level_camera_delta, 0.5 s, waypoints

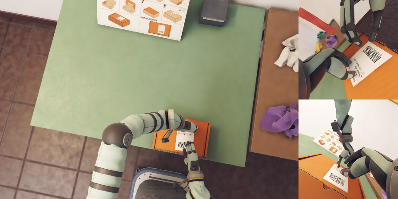R 149 1251 25, -22 75 62, 15 -60 79, 18, tips 13 24 104, 18 55 105, 4 54 105. L 162 1291 103, 0 100 0, -99 0 11, 24, tips 12 -21 104, 17 -59 105, 3 -57 105. Base. Camera 2160, 0 98 18, 100 0 0

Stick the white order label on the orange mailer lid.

R501506501471499504501t500501500i500500500 L499508501500500500505t496503500i500499500m500497501 B500500500
